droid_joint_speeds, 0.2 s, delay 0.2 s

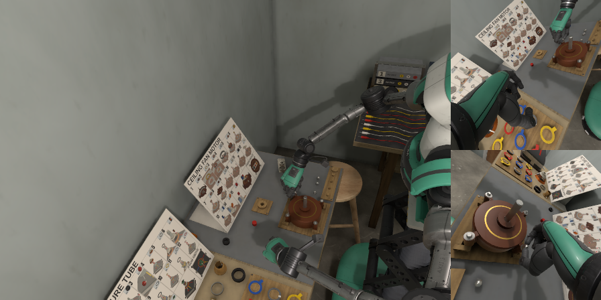R joints 52 34 -79 81 80 -42 -34, 463 -41 58, -1 -1 -100, 32 95 -1, 2, tips 18 35 106, 18 59 107, 6 43 71, -10 40 64, -21 39 57. L joints 73 88 -95 110 107 -36 -25, 401 319 188, -11 -14 -98, -82 58 1, 31, tips 16 -15 107, 16 -78 108, 6 -44 75, -10 -40 66, -22 -39 59. Torso joints 358. Base. Camera 238 836 1235, 37 -62 -70, -91 -39 -13

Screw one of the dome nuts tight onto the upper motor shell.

[-0.51, -0.11, 0.39, 0.38, -1.83, -0.58, 2.36, 1.00, 0.000, 0.000, 0.000, 0.000, 0.000, 0.000, 0.000, 0.000, -0.008, 0.000, 0.000, -0.009, -0.003, -0.001, -0.008, 0.00, 0.00, 0.00, 0.00, 0.00, 0.00, 0.00, 0.67, 0.000, 0.000, 0.000, 0.000, 0.000, 0.000, 0.000, 0.000, 0.000, 0.000, 0.000, 0.000, 0.000, 0.000, 0.000, 0.000, 0.000, 0.000, 0.00]
